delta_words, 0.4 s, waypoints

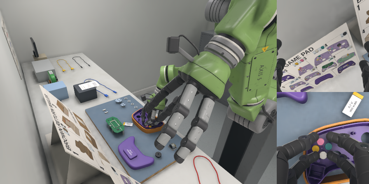R 50 565 672, -34 93 -16, -40 2 92, 11, tips 18 -13 147, 18 13 147, -18 14 147, -18 -13 146. L 45 221 252, -60 76 -26, -5 29 96, 126, tips 18 74 147, 18 -74 147, -18 -74 147, -18 74 147. Base. Camera 622, 0 51 86, 100 0 0

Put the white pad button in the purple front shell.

R right 0 open 8t500496500i500504500m500502499r500496499 L right 0 B500500500
